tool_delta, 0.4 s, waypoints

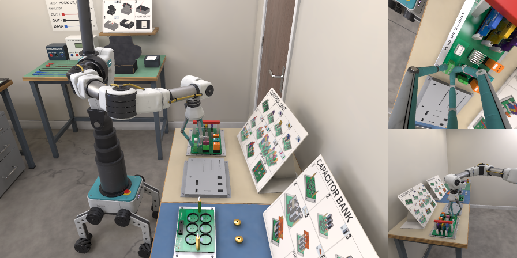R 2 756 1139, 6 100 -3, 100 -6 -7, 6, tips 0 -20 198, 5 2 199, -2 2 199. Base. Camera 799, -1 51 86, 100 2 0

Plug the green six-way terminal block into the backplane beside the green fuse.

R500499520500500500555t500537484i455475469m545473468 B500500500
